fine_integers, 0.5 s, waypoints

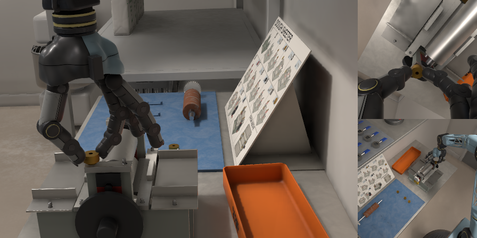R 663 -388 198, 1 1 -100, 77 63 1, 17, tips 0 -21 175, 30 97 176, 0 19 178, -30 98 175. Camera 892 -1083 503, -12 93 -35, 99 11 -4
66328,-38786,19785,13439,28350,133,1694,0,-2149,17515,3034,9713,17575,0,1875,17772,-3034,9792,17470

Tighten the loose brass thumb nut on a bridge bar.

66340,-38849,19772,25059,18901,120,236,0,-397,16839,3034,9734,17568,0,-1125,16371,-3034,9437,17666
